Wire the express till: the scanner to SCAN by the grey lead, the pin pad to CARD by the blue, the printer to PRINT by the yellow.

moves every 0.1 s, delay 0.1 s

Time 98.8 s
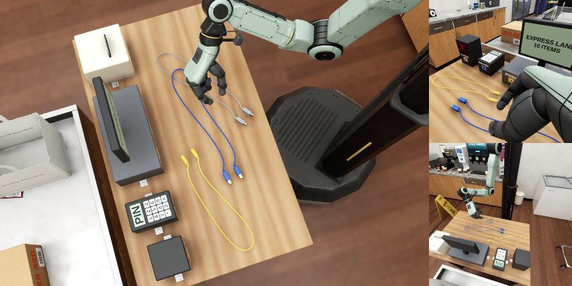C575 R504813369539582459419509442013t519534648i520578650m508552590r486549580e584793404

R515550506489498494500
R515544505490500495500
R512536504492501496500
R509526503495500497500
R505516501497500498500
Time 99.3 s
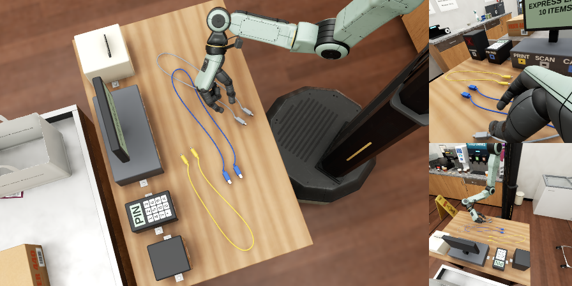C575 R512836370548568445421506439013t519534648i520578650m508552590r486549580e590795406

R502508501
hold
hold
hold
R503502498
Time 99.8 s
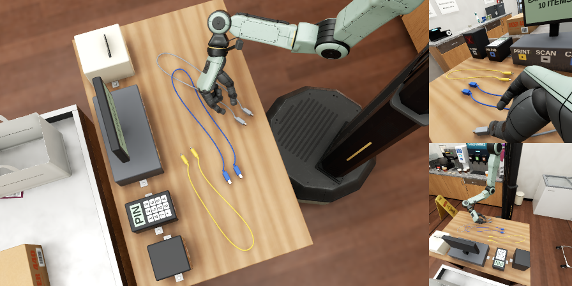C575 R513839371549567444421506439013t519534648i520578650m508552590r486549580e591795406

R506505495
R512509492
R516512490
R517515489
R515517490500499500500
